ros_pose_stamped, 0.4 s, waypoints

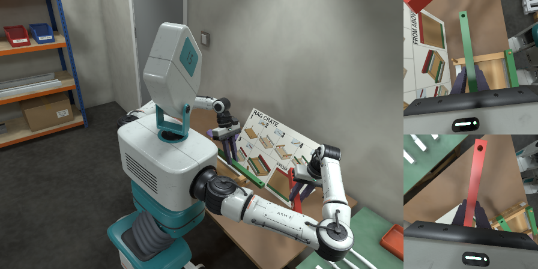R 404 -339 138, 2 22 -97, -61 77 16, 24. L 402 -19 135, -6 -40 -91, -99 15 0, 24. Base. Camera -429 -597 941, 61 57 -56, 70 -71 4
right_pose: {position: {x: 0.4042, y: -0.3387, z: 0.1376}, orientation: {x: -0.319, y: 0.941, z: 0.103, w: 0.046}}
right_gripper: {position: 0.0243}
left_pose: {position: {x: 0.4019, y: -0.0193, z: 0.1352}, orientation: {x: 0.639, y: -0.741, z: 0.136, w: 0.159}}
left_gripper: {position: 0.0241}
base: {forward: 0.0000, left: 0.0000, turn_left: 0.000}

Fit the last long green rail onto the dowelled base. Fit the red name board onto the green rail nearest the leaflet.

right_pose: {position: {x: 0.4203, y: -0.2943, z: 0.1291}, orientation: {x: -0.365, y: 0.922, z: 0.122, w: 0.047}}
right_gripper: {position: 0.0122}
left_pose: {position: {x: 0.4541, y: 0.0684, z: 0.1415}, orientation: {x: 0.639, y: -0.740, z: 0.135, w: 0.157}}
left_gripper: {position: 0.0120}
base: {forward: 0.0001, left: 0.0000, turn_left: 0.000}
